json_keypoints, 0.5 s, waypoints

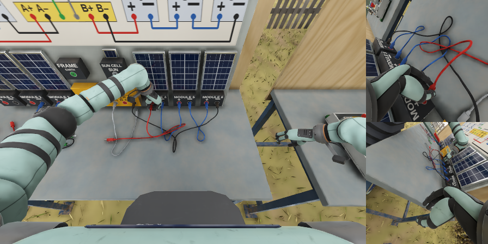R 348 -409 90, 13 -6 -99, 42 91 0, 27, tips 12 19 104, 18 59 105, 3 59 105. L 542 150 82, 15 40 -90, -1 91 41, 8, tips 13 -29 104, 19 -49 105, 4 -49 105. Base. Head 0 54. Camera 72 -2 632, 57 0 -82, 0 -100 0
{"right": {"points": [332.9, -402.3, 208.4, 338.3, -430.7, 89.6, 357.9, -388.0, 89.6], "thumb": [12.2, 19.4, 104.3], "index": [18.1, 58.8, 105.0], "middle": [3.4, 59.0, 105.2]}, "left": {"points": [524.1, 101.1, 190.0, 542.1, 162.2, 87.4, 542.5, 137.0, 76.1], "thumb": [12.7, -29.0, 104.1], "index": [19.0, -49.2, 104.8], "middle": [3.8, -49.2, 105.0]}, "base": [0.0, 0.0, 0.000], "head": [-0.001, 0.944]}

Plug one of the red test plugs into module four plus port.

{"right": {"points": [332.9, -402.1, 208.5, 338.3, -430.5, 89.7, 357.8, -388.0, 89.6], "thumb": [12.2, 19.0, 104.2], "index": [18.1, 58.7, 105.0], "middle": [3.3, 59.2, 105.0]}, "left": {"points": [502.2, 103.6, 186.4, 537.4, 158.4, 85.1, 536.4, 140.2, 76.9], "thumb": [14.5, -46.4, 97.9], "index": [17.0, -37.3, 100.8], "middle": [3.8, -42.8, 102.2]}, "base": [0.1, 0.0, 0.000]}
